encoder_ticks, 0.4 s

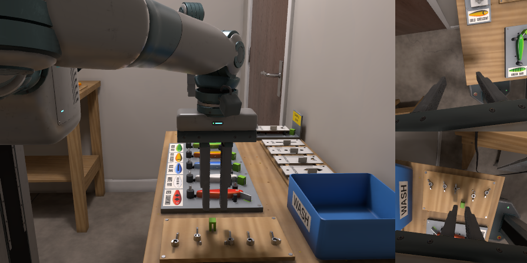R joints 117 63 -119 125 -82 80 -32, 479 -344 53, 0 0 -100, -100 0 0, 19. L joints 93 63 -73 128 104 -105 68, 449 323 136, 0 0 -100, 2 -100 0, 80. Torso joints 623. Base. Camera 427 -909 350, 4 96 -28, 100 -4 0
3384,2768,697,3469,1110,2954,1681,19,3107,2768,1221,3505,3229,854,2820,80,623,0,0,2048

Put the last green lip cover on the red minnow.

3377,2779,692,3474,1097,2954,1706,19,3107,2767,1221,3505,3229,854,2820,80,623,0,0,2048
